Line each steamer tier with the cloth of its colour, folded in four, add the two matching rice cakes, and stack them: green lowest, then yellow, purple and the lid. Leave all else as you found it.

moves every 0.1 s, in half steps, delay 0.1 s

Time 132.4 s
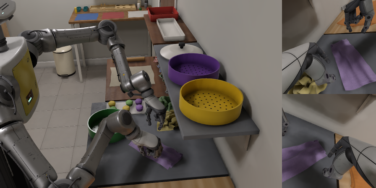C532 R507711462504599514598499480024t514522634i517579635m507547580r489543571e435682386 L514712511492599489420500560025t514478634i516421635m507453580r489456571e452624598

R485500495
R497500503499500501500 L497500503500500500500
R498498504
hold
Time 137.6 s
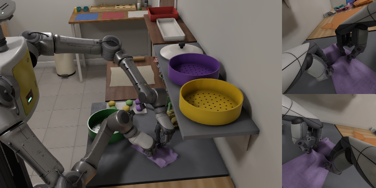C532 R508727482513597522587500451000t517541632i518561633m507548569r489546562e433697409 L520727496479597484440500580000t517458632i518440633m507451567r489454561e459637576

Rt499504499m500501499 Lt499497499
Rt500504499i500496499 Lt499497500
Rt500504499 Lt499497500
Rt500504499 Lt499497499i500504499
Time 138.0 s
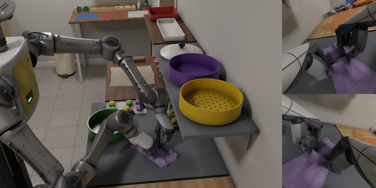C532 R508727482513597522587500451000t517542632i518560634m507549568r489547560e433697409 L520727496479597484440500580000t517458632i518440634m507451567r489454561e459637576

Rt500504499 Lt499497499
Rt500507498i501494498 Lt500494498i501507498
R499496501t500508497i501492497 L497496500t500492498i501508498
R499492501t500509497 L497492500t500492497i501508497
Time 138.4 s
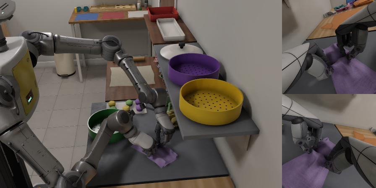C532 R508727482513597522587500451000t517542633i518559634m507549568r489547560e433697409 L520727496479597484440500580000t517457632i518440634m507451567r489454561e459637576

R500488500t500506498i501494498 L497486500t500492498i501509497
R499484499t499502500i500498500 L497484500t500491497
R497482500t499501500i500499500m500499501r500499501 L497484500t500491497
R499482501e511492501 L496484501t501491497i502510497
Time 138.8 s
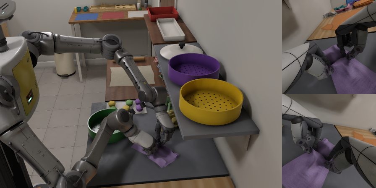C532 R508725482513597522587500451000t517542633i518560634m507549568r489547560e434697409 L520725496479597484440500580000t517457633i518441634m507451567r489454561e459635577

R499482501t500502500m500499502r500499502e513490499 L496482501t501491497
R499482501 L496480501t501490497
R496480501t500502499 L496478498t500490497i501510496
R496478501t500502499i501497499 L496478498t500489497e501488499
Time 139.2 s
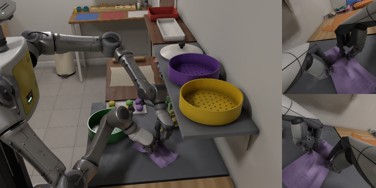C532 R508722482513597522587500451000t517542633i518560634m507548570r489546562e435695409 L520721496479597484440500580000t517457633i518441635m507451567r489454561e459633578

R496476501t500502499 L494478500t501489497i502511496e503486497
R499478501 L496478501t501489496i502511496
R499486501i500497500 L496486501t501489496
Lt501489496i502512495
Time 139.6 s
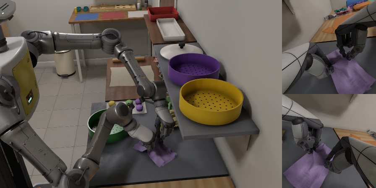C532 R507717482513597523587500451000t517542633i518560634m507548570r489546562e436695409 L520717495479597484440500580000t517457633i518440635m507451567r489454561e460629578

Lt501489496
Rt500503500i500497499 L497498500t501489496
Lt501489496
R497494500 L497494500t501489496
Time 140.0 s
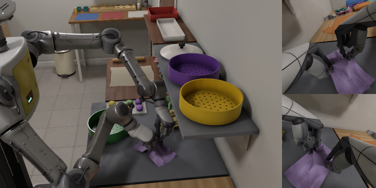C532 R507717482513597522587500451000t517542633i518559635m507548570r489546562e437694409 L520717495479597484440500580000t517457633i518440635m507451568r489454561e460628578

R496484501500498500500t500504499i501496499 L493484501t501489496
R493472501t500504499 L490472501500498500500t501489496
R490466501500496500500t500504499 L489466502500496500500t501489496
R490464501500496500500t500504499 L488462505t501489496
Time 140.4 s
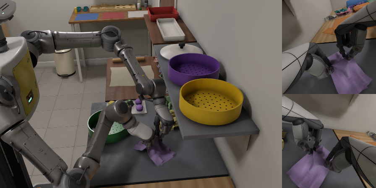C532 R507713482513597523588500452000t517543634i518559635m507548570r489546562e437694409 L519714496479597484439500579000t517457633i518440635m507451568r489454561e459626579

R490464501500496500500 L487462506500496500500t501489496
R491464502500496500500t500504499e516484499 L487462506500496500500t501489496
R490462504 L486462505500496500500t501489496
R490460504500496500500i500495499 L484462506500496500500t501489496e494454505
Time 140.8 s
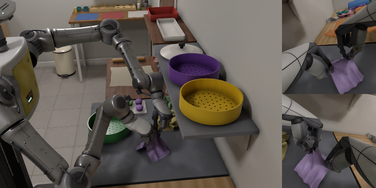C532 R505706482512597523589500455000t517543634i518559635m507548570r489546562e439692409 L517706497480597484437500578000t517457633i518440635m507451568r489454561e459617582

R490460504497490497500t500505498 L485458508499490496500t501489496e495428494
R490460504495484494500t500505498 L483458508496486493500t501489496e492422494
R490464507496484493500t500506498i501494498 L474466507496486493500t501489496e483500547
R491466508496486493500t500506499 L480466510496486493500t501489496e476564587
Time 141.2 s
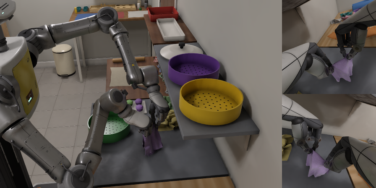C532 R503698483513597522592496462000t517542634i518559635m507548570r489546562e442689408 L514698498484597481432503573000t517457633i518440635m507451568r489454561e457603582

R492466512496484493500t500506499 L483466520495482491500t501489496
R491460514496482493500t500506498 L483460520493482493500t501489496
R488454511496482493500t500506498 L477456516493482493500t501489496
R487452509496482493500t500506498 L474456516495480491500t501489496
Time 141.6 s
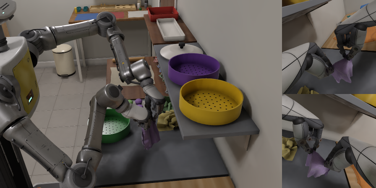C532 R502691486516597521596490473000t517543634i518559635m507548570r489546562e445685406 L511691501492597477424509564000t517457633i519440635m507451568r489454561e452613598

R488454511495482491500t500506498 L475456520495480491500t501489496
R491454514495482491500t500506498e522472494 L475454523495482491500t501489496
R492464512497486494500t500506498e517476495 L479464519495486494500t501489496
R494480505t500506498 L490482509t501489496
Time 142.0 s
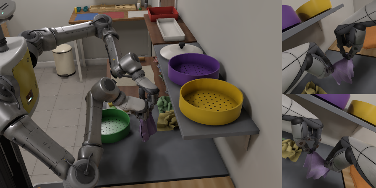C532 R500681488519596520598484486000t517543634i518559635m507548570r489546562e448681405 L506681505502596473417516553000t517456633i519440635m507451568r489454560e445619609

Rt500506498 Lt501489496
R499498499t500506498 Lt501489496
Rt500506498 L499498499t501489496
Rt500506498 Lt501489496
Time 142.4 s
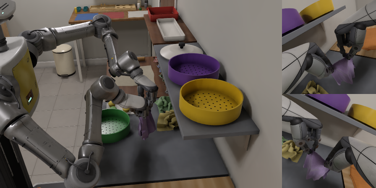C532 R500680488519596520598484488000t517543634i518559635m507548570r489546562e450679405 L506680506502596472416517551000t517456633i519440635m507451568r489454560e444620611

Rt500506498 Lt501489496
Rt500506498 Lt501489496
Rt500506498 Lt501489496
R499500499499500499500t500506498 Lt501489496
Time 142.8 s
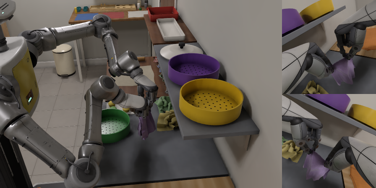C532 R500680488519596520598484488000t517543634i518559635m507548570r489546562e450679405 L506680506502596472416517551000t517456633i519440635m507451568r489454560e444620611

Rt500506498 Lt501489496
R497498500t500506498 Lt501489496
Rt500506498 Lt501489496
Rt500506498 Lt501489496
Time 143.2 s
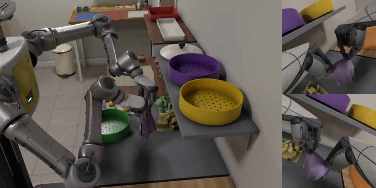C532 R500680488519596520598483488000t517543634i518559635m507548570r489546562e450679405 L506680506502596472416517551000t517456633i519440635m507451568r489454560e444620611

Rt500506498 Lt501489496
Rt500506498 Lt501489496
Rt500506498 Lt501489496
Rt500506498 Lt501489496
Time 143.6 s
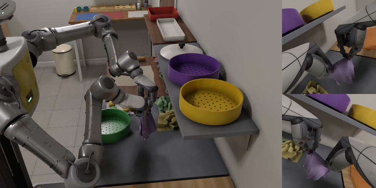C532 R500680488519596520598483488000t517543634i518559635m507548570r489546562e450679405 L506680506502596472416517552000t517456633i519440635m507451568r489454560e444620611

Rt500506498 Lt501489496
R497496500t500506498 L497496500t501489496
R497480506500496497500t500506498 L491480505500496497500t501489496
R497460511500490494500t500506498 L485460511500490494500t501489496
